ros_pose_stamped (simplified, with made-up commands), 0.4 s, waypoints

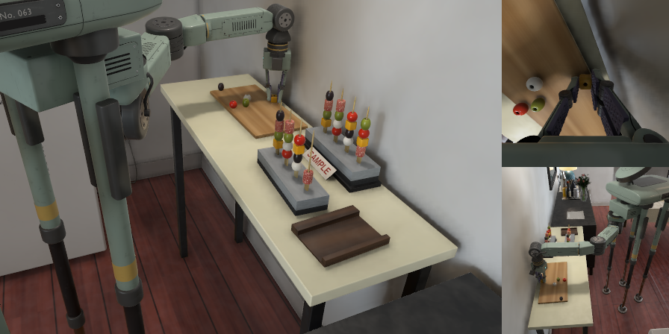R 868 70 37, 0 0 -100, 61 -79 0, 20. Base. Camera -249 -710 598, 67 52 -53, 63 -78 4
pose: {position: {x: 0.8676, y: 0.0700, z: 0.0372}, orientation: {x: 0.946, y: 0.323, z: 0.000, w: 0.000}}
gripper: {position: 0.0201}
base: {forward: 0.0000, left: 0.0000, turn_left: 0.000}

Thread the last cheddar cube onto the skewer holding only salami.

pose: {position: {x: 0.8650, y: 0.0704, z: 0.0635}, orientation: {x: 0.947, y: 0.321, z: 0.000, w: 0.000}}
gripper: {position: 0.0194}
